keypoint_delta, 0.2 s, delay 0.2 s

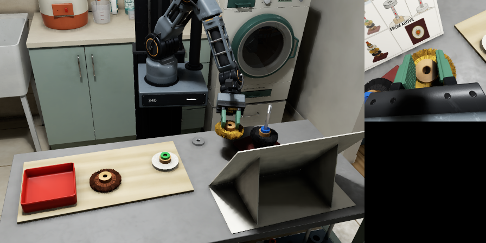R 192 674 986, -6 43 -90, -100 -1 6, 36. Camera 814, 2 57 82, 100 -4 0

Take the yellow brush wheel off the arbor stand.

R492589497478499499497500503
